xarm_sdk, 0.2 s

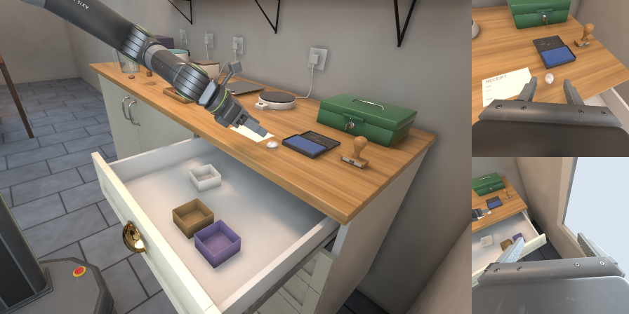R 621 127 448, 43 69 -58, 86 -50 5, 110. L 409 679 206, 37 73 -58, 90 -44 1, 54. Camera 825 226 465, -64 58 -50, 65 75 4
right.set_servo_cartesian([620.9, 126.9, 447.8, 175.2, -54.5, 63.7])
right.set_gripper_position(850)
left.set_servo_cartesian([409.2, 679.0, 206.0, 179.4, -54.6, 64.1])
left.set_gripper_position(421)

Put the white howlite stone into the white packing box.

right.set_servo_cartesian([620.7, 126.8, 447.9, 175.2, -54.5, 63.7])
left.set_servo_cartesian([409.7, 678.2, 206.2, 179.8, -54.5, 63.9])
